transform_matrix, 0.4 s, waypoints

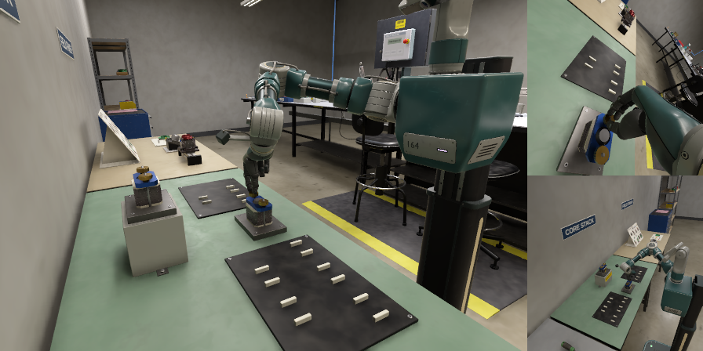R 450 -254 101, -2 -1 -100, -20 -98 1, 7, tips 15 36 124, 24 59 126, 6 57 126, -10 40 66, -22 39 60. Base. Camera 781 460 390, -43 -85 -31, -89 46 -3
matrix: 0.980 -0.198 -0.019 0.450 -0.198 -0.980 -0.006 -0.254 -0.017 0.010 -1.000 0.101; gripper: 0.007; thumb: 0.015 0.036 0.124; index: 0.024 0.059 0.126; middle: 0.006 0.057 0.126; ring: -0.010 0.040 0.066; little: -0.022 0.039 0.060
base: 0.000 0.000 0.000

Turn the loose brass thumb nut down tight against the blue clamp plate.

matrix: 0.809 0.588 -0.016 0.449 0.588 -0.809 0.000 -0.256 -0.013 -0.009 -1.000 0.103; index: 0.024 0.058 0.126; middle: 0.006 0.058 0.125; ring: -0.010 0.040 0.065; little: -0.021 0.039 0.060
